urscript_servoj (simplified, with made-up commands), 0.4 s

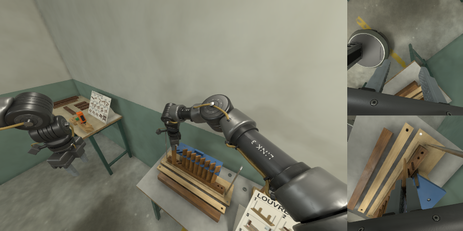R joints 95 -7 -129 54 -60 27 61, 628 -59 252, -1 0 -100, 100 9 -1, 6. L joints 118 50 -119 118 -76 13 -119, 460 350 384, 0 0 -100, 100 -9 0, 52. Torso joints 940. Base. Camera 138 -10 835, 82 -9 -56, -11 -99 0
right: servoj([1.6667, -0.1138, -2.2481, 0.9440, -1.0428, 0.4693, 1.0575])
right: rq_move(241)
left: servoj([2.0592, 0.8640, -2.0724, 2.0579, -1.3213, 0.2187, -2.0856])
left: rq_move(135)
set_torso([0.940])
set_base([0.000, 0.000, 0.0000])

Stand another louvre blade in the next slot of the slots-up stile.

right: servoj([1.6741, -0.0789, -2.2384, 0.9850, -1.0376, 0.4413, 1.0590])
right: rq_move(255)
left: servoj([2.0595, 0.8614, -2.0713, 2.0601, -1.3217, 0.2191, -2.0810])
set_base([0.000, 0.000, -0.0001])
